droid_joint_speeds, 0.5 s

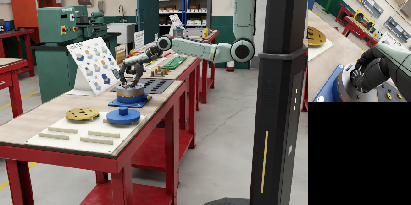R joints -20 -9 110 1 -49 -1, 537 186 102, 24 9 -97, 91 33 26, 25, tips 20 34 149, 31 79 150, 8 79 150, -13 48 80. Torso joints 813. Base. Camera -507 1352 490, 58 -76 -30, -80 -60 -2

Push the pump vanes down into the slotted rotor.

[0.02, 0.02, -0.01, 0.02, 0.00, -0.03, 0.77, -0.001, 0.000, -0.003, 0.000, 0.000, 0.000, 0.000, 0.000, 0.000, 0.000, 0.000, 0.000, 0.000, 0.000, 0.000, 0.000]
